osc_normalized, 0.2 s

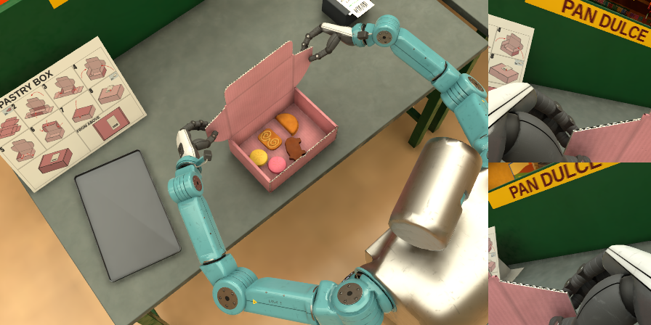R 699 -188 206, 13 86 -50, 99 -15 0, 20, tips 15 31 124, 21 65 125, 4 66 125. L 704 182 206, 11 -86 -50, -99 -13 0, 22, tips 15 -29 125, 21 -65 125, 4 -66 125. Base. Camera 66 491 1527, 34 -22 -91, -65 -76 -6

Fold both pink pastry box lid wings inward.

[0.000, 0.000, 0.000, 0.000, 0.000, 0.000, 0.71, 0.000, 0.018, -0.001, 0.000, -0.025, 0.000, 0.000, -0.030, 0.000, 0.000, 0.000, 0.000, 0.000, 0.000, 0.000, 0.75, 0.000, -0.021, 0.000, 0.000, 0.013, 0.000, 0.000, 0.015, 0.000, 0.000, 0.000, 0.000]
